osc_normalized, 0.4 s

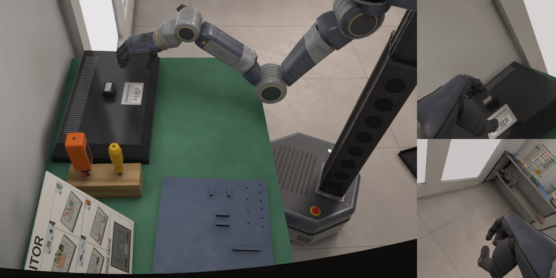R 532 -634 78, 0 0 -100, 73 -69 0, 4, tips 18 33 106, 18 61 108, 7 43 74, -10 40 66, -22 39 60. L 635 357 178, 25 1 -97, -94 -22 -24, 51, tips 15 -14 125, 22 -79 126, 3 -80 126, -13 -80 122, -28 -82 109. Base. Camera 146 1099 935, 19 -58 -79, -93 -37 4

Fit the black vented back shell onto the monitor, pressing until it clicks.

[0.000, 0.000, 0.000, 0.000, 0.000, 0.000, 0.91, 0.000, 0.000, 0.000, 0.000, 0.000, 0.000, 0.000, 0.000, 0.000, 0.000, 0.000, 0.000, 0.000, 0.000, 0.000, -0.471, -0.311, 0.135, 0.073, -0.342, -0.185, -0.06, 0.000, 0.000, 0.000, 0.000, 0.000, 0.000, 0.000, 0.000, 0.000, 0.000, 0.000, 0.000, 0.000, 0.000, 0.000, 0.000, 0.000, 0.000]
